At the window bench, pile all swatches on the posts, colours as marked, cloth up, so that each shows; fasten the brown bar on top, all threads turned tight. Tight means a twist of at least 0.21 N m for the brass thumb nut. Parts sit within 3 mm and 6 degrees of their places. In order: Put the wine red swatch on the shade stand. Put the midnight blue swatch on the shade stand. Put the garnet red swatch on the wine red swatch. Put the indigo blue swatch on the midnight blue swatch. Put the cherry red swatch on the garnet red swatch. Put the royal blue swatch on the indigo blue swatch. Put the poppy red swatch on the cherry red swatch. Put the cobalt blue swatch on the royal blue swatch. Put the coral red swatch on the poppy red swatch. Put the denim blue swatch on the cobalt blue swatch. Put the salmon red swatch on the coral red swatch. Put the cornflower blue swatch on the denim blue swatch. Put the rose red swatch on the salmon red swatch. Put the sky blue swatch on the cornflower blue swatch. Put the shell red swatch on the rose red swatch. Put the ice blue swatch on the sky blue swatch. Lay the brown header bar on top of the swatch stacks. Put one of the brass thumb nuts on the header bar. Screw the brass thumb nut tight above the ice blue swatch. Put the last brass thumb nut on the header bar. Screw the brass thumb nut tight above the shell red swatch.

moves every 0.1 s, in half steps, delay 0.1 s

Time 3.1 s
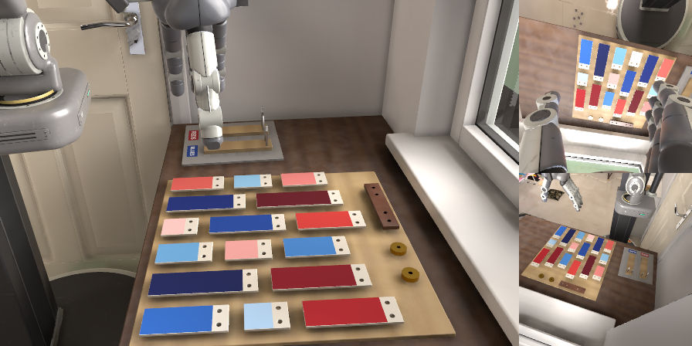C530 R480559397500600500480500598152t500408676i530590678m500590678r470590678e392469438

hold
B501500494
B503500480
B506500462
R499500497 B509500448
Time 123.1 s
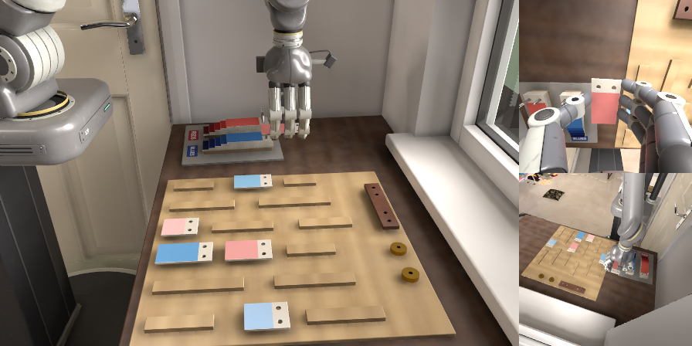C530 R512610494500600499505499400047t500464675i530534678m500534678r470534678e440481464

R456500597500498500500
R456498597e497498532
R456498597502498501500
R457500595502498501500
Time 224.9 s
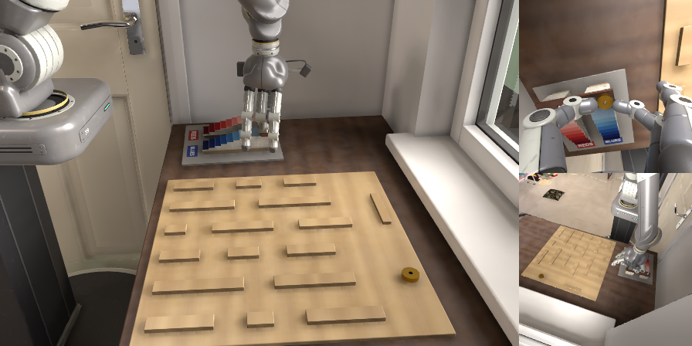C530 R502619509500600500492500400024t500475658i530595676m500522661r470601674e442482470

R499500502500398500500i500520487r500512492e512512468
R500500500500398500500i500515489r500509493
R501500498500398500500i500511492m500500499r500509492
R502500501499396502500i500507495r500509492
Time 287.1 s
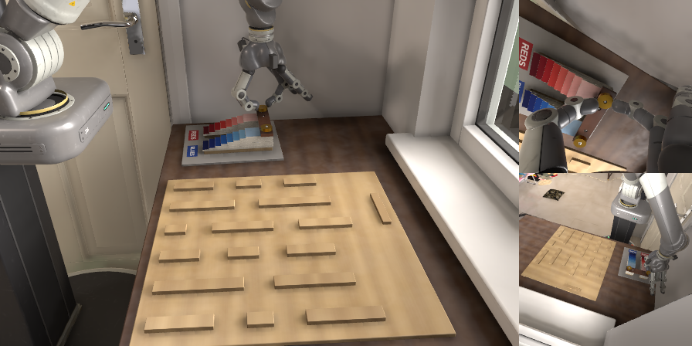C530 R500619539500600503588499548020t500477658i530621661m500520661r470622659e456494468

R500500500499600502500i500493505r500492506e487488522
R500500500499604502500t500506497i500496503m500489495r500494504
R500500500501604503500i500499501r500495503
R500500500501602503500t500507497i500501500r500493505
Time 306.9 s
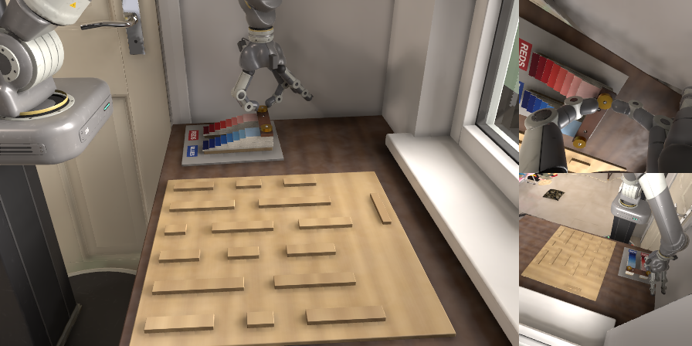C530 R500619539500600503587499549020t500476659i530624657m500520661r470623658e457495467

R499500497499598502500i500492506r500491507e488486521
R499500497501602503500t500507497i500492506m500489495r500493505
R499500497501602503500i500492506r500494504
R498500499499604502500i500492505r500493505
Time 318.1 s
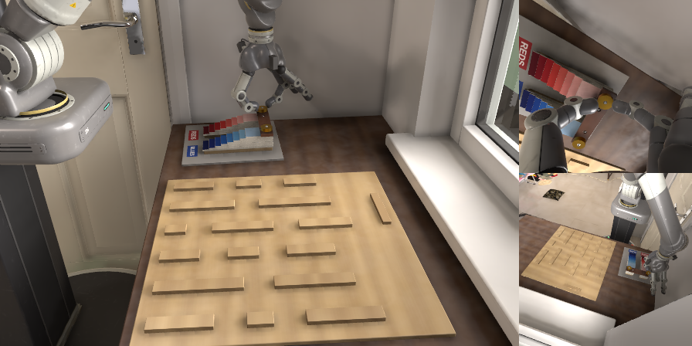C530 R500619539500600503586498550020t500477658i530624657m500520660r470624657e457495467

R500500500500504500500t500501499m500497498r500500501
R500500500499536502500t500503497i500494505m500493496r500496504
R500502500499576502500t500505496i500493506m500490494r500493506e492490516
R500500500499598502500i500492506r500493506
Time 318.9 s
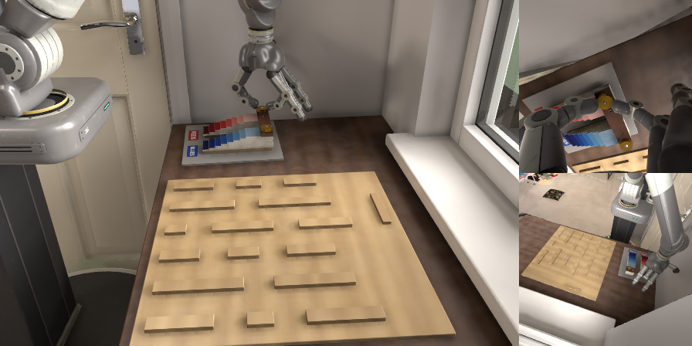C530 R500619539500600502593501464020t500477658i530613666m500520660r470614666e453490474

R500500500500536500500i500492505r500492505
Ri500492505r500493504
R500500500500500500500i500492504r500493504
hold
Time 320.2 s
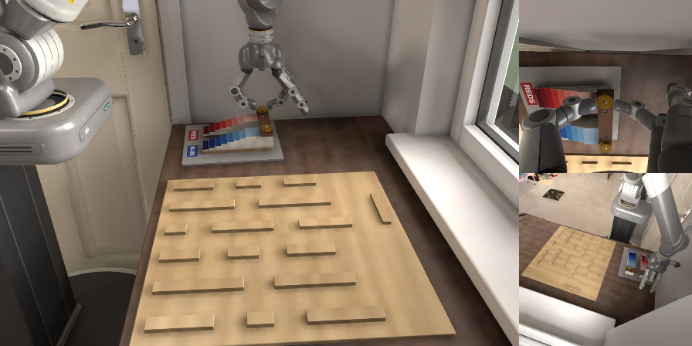C530 R500619539500600503599500512025t500474658i530612668m500523660r470612667e455493470

R500500500498454499500i500508493r500507494
R499500502500488500500r500505496e506506492
R500500500
Ri500502499r500501499
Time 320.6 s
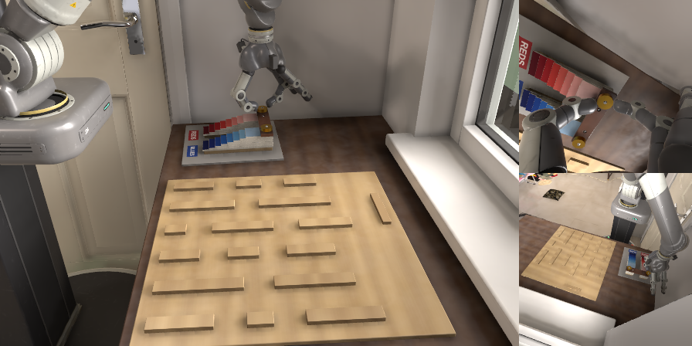C530 R500619539500600502586499551025t500474658i530622659m500523660r470622659e457495467

Rt500505500m500495500
hold
R500500500500502500500t500505500m500495500
Rt500499500m500499500
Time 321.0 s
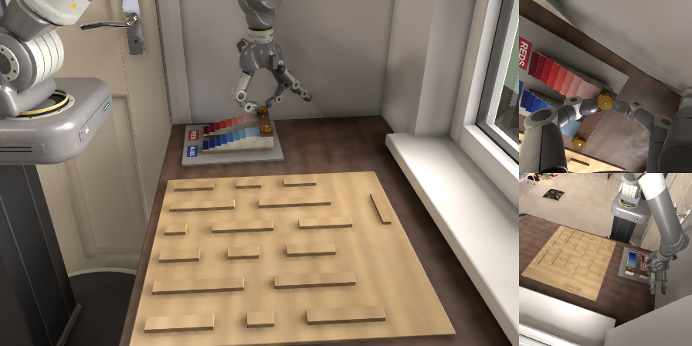C530 R500619539500600503586499551020t500477658i530625657m500520660r470622659e457495467

R500500500500518500500t500501498i500498502m500496497r500502498
R500502500499556502500t500503497i500495505m500492495r500498502
R498500499501588503500t500505497i500492506m500490495r500494505
R498500499501602503500i500492507r500492507
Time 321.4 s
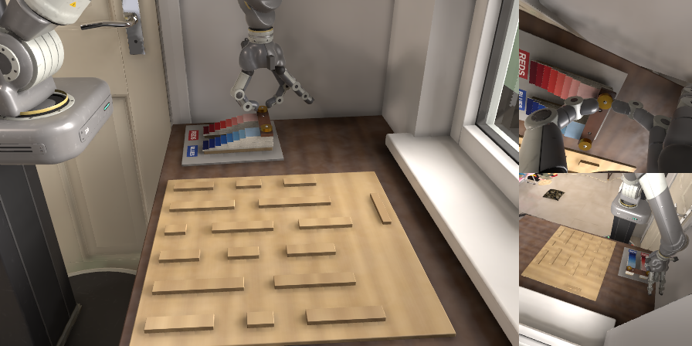C530 R500619539500600502595499532019t500477658i530623659m500520660r470621660e456494469

R498500499499604502500i500492506r500492506e484486523
R498500499499604502500i500492506r500494505
R498500499501596503500t500506497i500492505r500494504
R498500499501558503500i500492505r500496503
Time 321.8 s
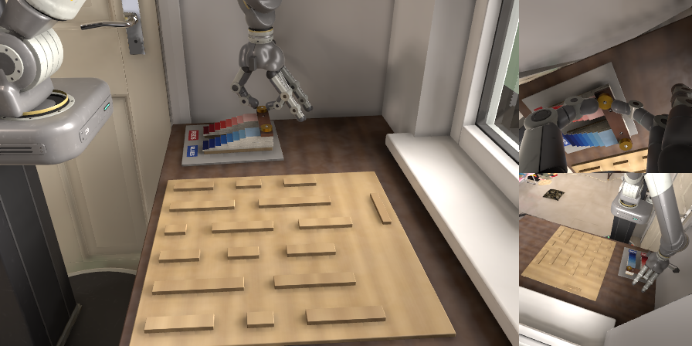C530 R500619538500600503589501455019t500477658i530613667m500519660r470612668e452491474

R500500500500520500500i500492505
Ri500492505
hold
Rt500505498i500498501m500492497
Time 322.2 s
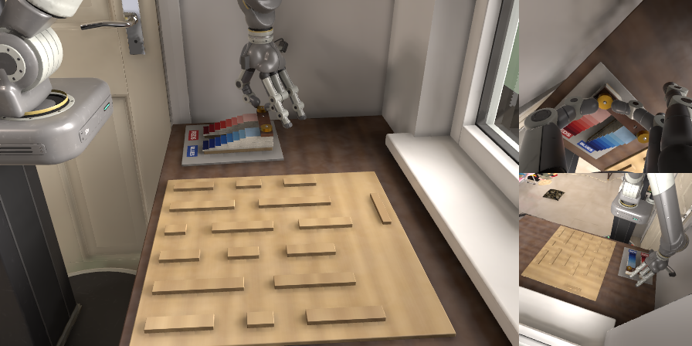C530 R500619538500600503574502433019t500477658i530603673m500519660r470607671e451489476

Rt500502499i500502499m500497499
R500500500500490500500t500499500i500504498m500501500r500499500
R500500500500452500500t500498500i500503498m500502500
R500500500501414498500t500497500m500503500e517514475
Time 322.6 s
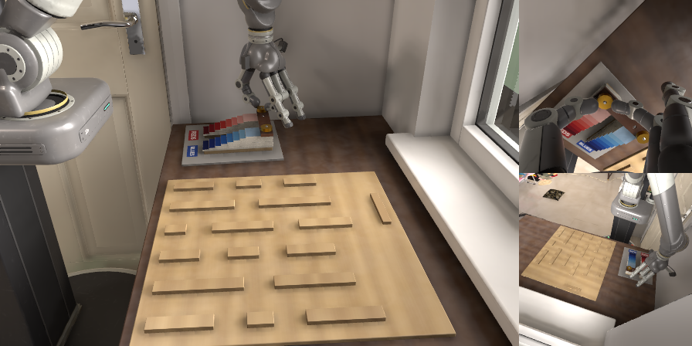C530 R500619538500600503576501435019t500477658i530603673m500520660r470607671e451489476

R500500500499398497500i500502499r500505497
R500500500499396497500t500499500i500511493m500502500r500515490
R499500502499396497500i500514490r500512492e519520471
R500500500501400498500i500515489r500514489
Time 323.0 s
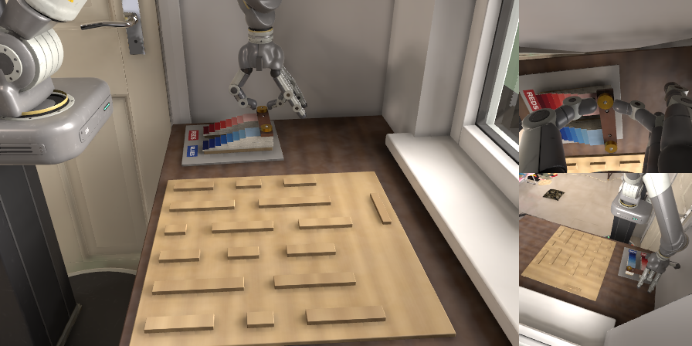C530 R500619539500600503600500492024t500475658i530605672m500522660r470604673e454492471

R501500498500432500500i500511491r500510492
R500500500500474500500r500508493
Ri500502498r500505495
Ri500505496r500503497
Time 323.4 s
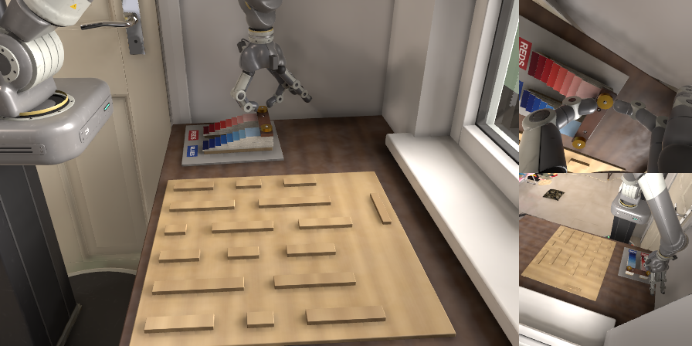C530 R500619539500600503586499551025t500474658i530621660m500523660r470622660e457495467

Rt500503500i500505496m500497500
Rt500505500m500495500
Rt500505500m500495500
Rt500504500m500499500
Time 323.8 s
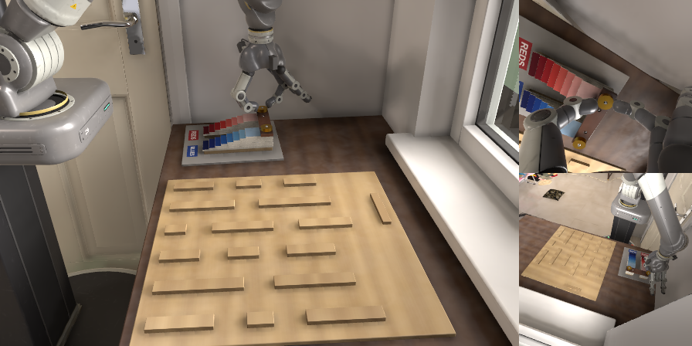C530 R500620539500600503586499550021t500477658i530624658m500521660r470621660e457495467

R500500500500504500500t500500499i500501499m500497498r500503497
R500500500500536500500t500502497i500498501m500493496r500500499
R500500500499576502500t500504497i500494505m500489495r500496503
R500500500499598502500t500505497i500492507r500494505e487484522
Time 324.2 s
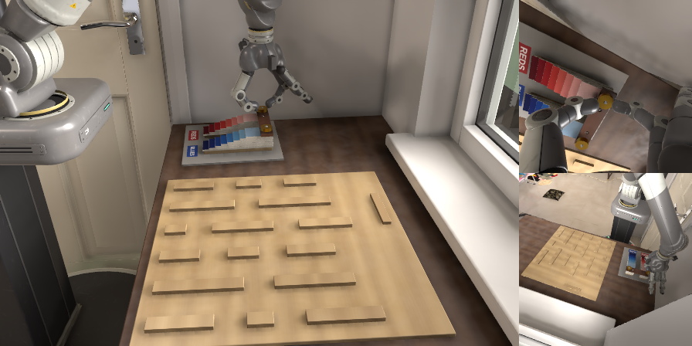C530 R500619539500600503592499540020t500477658i530622660m500520660r470620661e456494468

R500500500501604503500i500493505r500494504
R498500499501604503500t500506497i500495504r500496503
R498500499499604502500i500495503r500496502
R498500499499580502500i500494504r500495503
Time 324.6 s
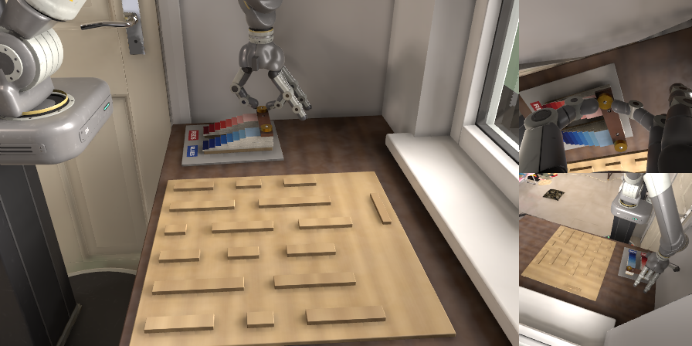C530 R500619539500600503593501464019t500477658i530611668m500520660r470611668e453491473

R500500500500536500500
R500500500500508500500i500495503r500494504
hold
hold
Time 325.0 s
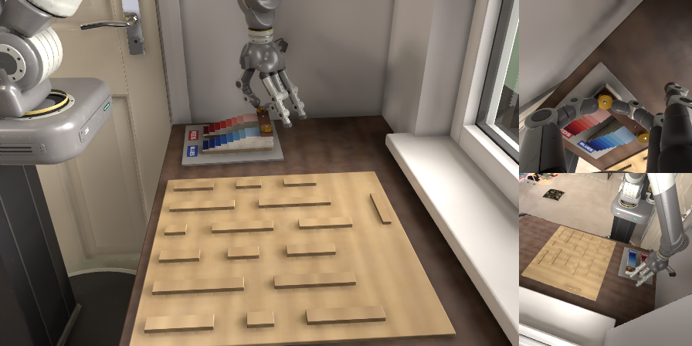C530 R500619538500600503574501433019t500477658i530605672m500520660r470606671e451489476

R500500500500498500500t500503499i500501500m500495498r500500499
R500500500500490500500t500501500i500502499m500499500r500503498e506504492
R500500500500452500500t500498500m500502500e512510481
R500500500501414498500t500497500i500501499m500503500
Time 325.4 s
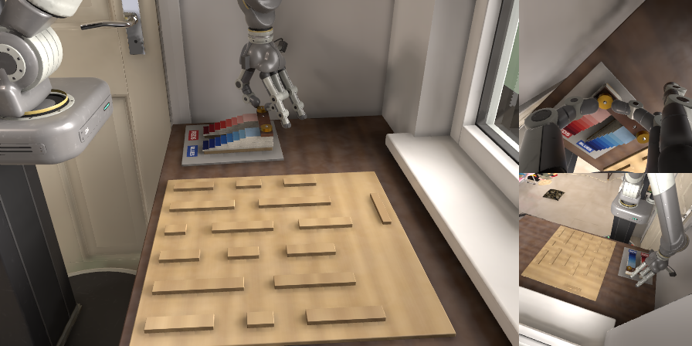C530 R500619538500600503576501435019t500477658i530606672m500520660r470603673e451489476

R500500500501398498500i500502499
R500500500499396497500i500508495m500502500r500505497e521518472
R500500500499396497500i500517488r500512492
R500500500501400498500i500513490r500512491
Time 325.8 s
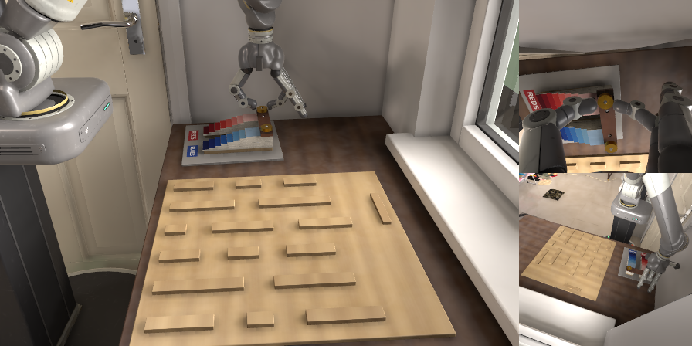C530 R500619539500600503600500502025t500475658i530605673m500522660r470607671e455493470

R500500500501432498500i500507495r500508493
R500500500500474500500i500508494r500505496
Ri500508493r500505496
Rr500506495
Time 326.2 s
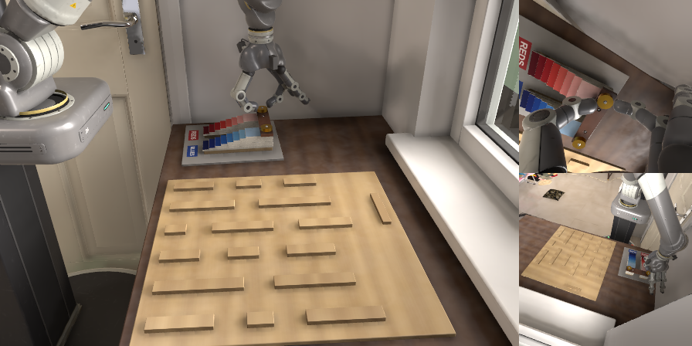C530 R500619539500600503586499551026t500474658i530619662m500523660r470615665e457495467

Rt500503500m500497500r500507494
Rt500505500m500495500r500505495
Rt500505500m500495500
Rt500504500m500498500
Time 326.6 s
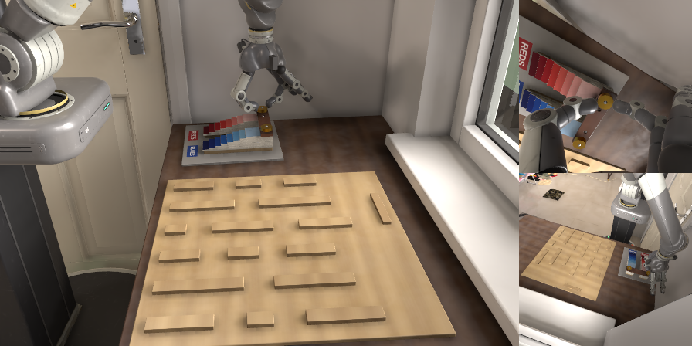C530 R500619539500600503586499550021t500476658i530621661m500521660r470623658e457495467

R500500500500504500500t500500499m500497498
R500502500500536500500t500502497i500501499m500493496r500496504
R500502500499576502500t500504496i500497503m500489494r500493506e490490515
R500500500499598502500t500505497i500493505m500490495r500493506
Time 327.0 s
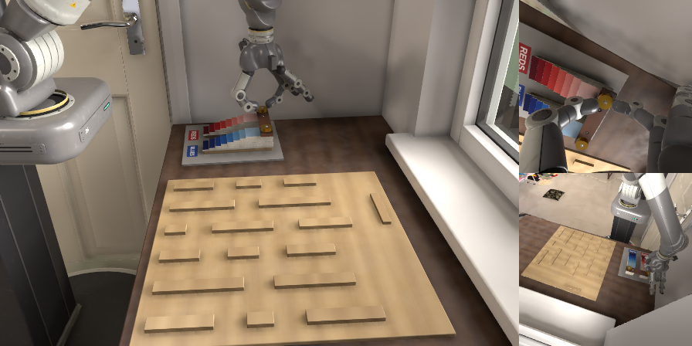C530 R500620539500600503592499540020t500477658i530620661m500520660r470624657e456494468

R498498499501604503500i500492506r500492506
R498498499501604503500i500492506r500492506
R498500499499604502500i500492505r500492505e484486523
R498498499499580502500t500506497i500495503r500492505
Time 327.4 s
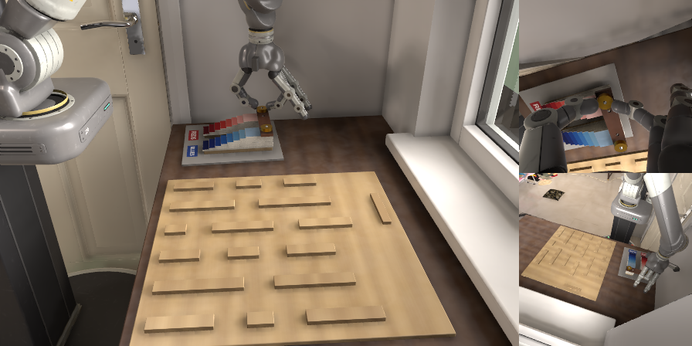C530 R500620538500600503593501464019t500477658i530612667m500520660r470614665e453491473

R500498500500536500500i500497502r500492505
R500500500500508500500i500495503m500490496r500492505
Ri500496502r500492505
Ri500498501r500492504
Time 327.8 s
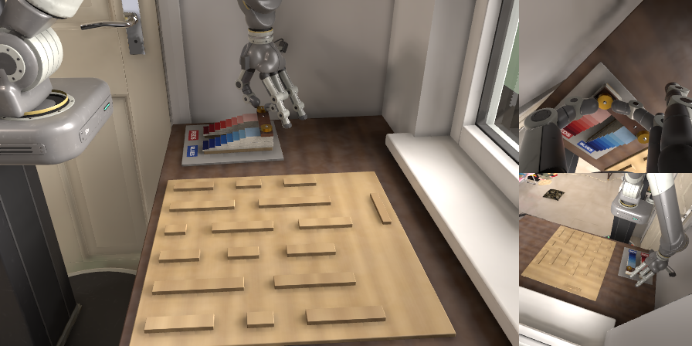C530 R500620538500600503574502433019t500477658i530607671m500519660r470605671e452490475

Ri500498501r500495502
Rt500503499i500499500m500495498r500499500
R500500500500498500500t500500499i500500501m500499500r500504498
R500500500500474500500t500498500m500502500
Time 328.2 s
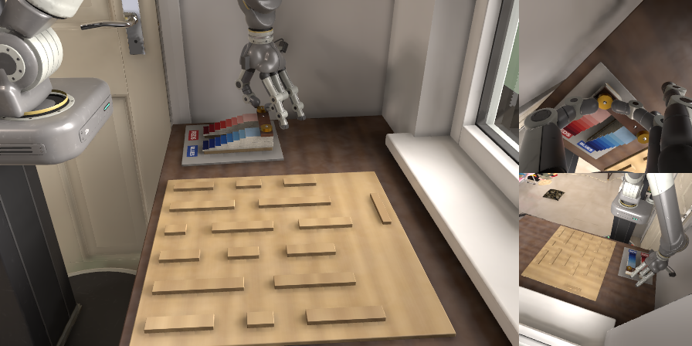C530 R500620538500600503574502433019t500477658i530602674m500519660r470597675e452490475

R500500500501430498500t500497500i500501500m500503500r500503499
R500500500499402497500
R500500500499396497500t500499500i500506495m500502500r500508495e518516473
R499500502501396498500i500508495r500515490
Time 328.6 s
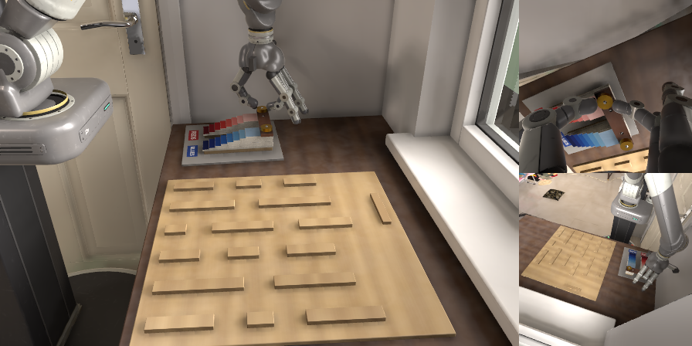C530 R500620538500600503596500473024t500475658i530603673m500522660r470601673e453491473

R500500500501398498500i500515489r500516489
R500500500499414497500i500512491r500513490
R500500500498454499500i500506495r500509493e509510487
R500500500500486500500i500505496r500506495
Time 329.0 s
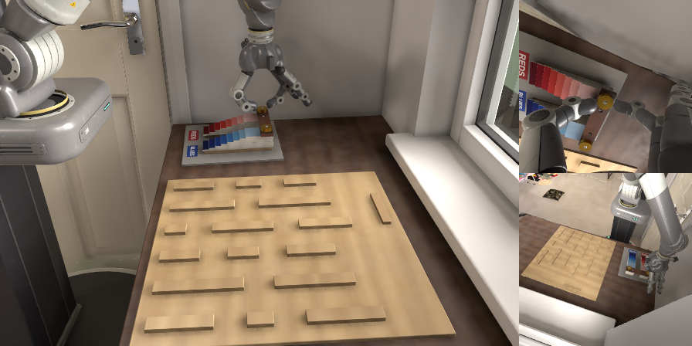C530 R500620539500600503589498545025t500474658i530615666m500523660r470618662e457495468

Ri500506495r500504497
hold
Rt500505500i500508493m500495500
R500500500500502500500
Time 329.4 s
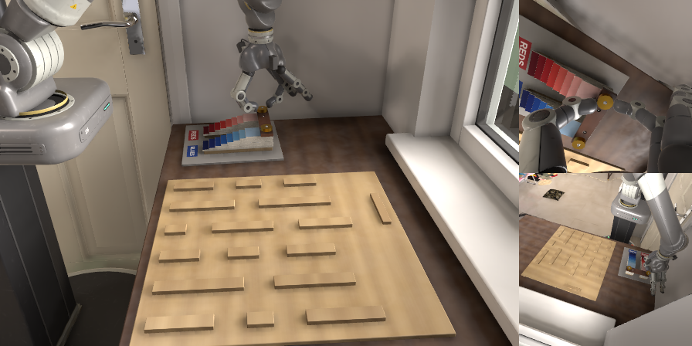C530 R500620539500600503586498551025t500475658i530617663m500523660r470625657e457495466

Rt500505500m500495500
R500500500500502500500t500500499m500498499
R500500500500518500500t500502498i500501499m500495497r500497503
R500500500499556502500t500504497i500497503m500491495r500493506
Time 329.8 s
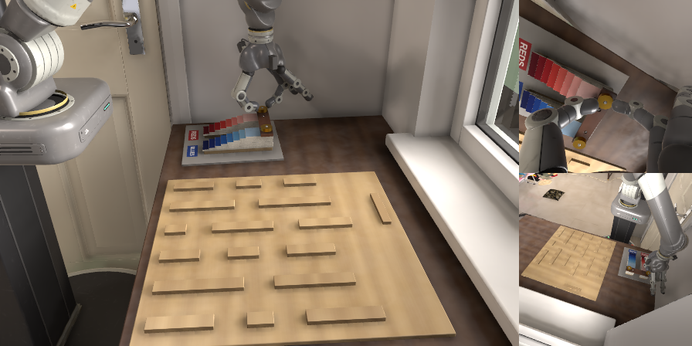C530 R500620539500600503588498548020t500477658i530622660m500520661r470624657e457495467

R498500499501588503500t500505497i500493506m500490495r500493506
R498500499501602503500t500506497i500491507m500489495r500492506
R498500499499604502500i500492506r500492506e487486522
R498500499498604504500i500494504r500492506
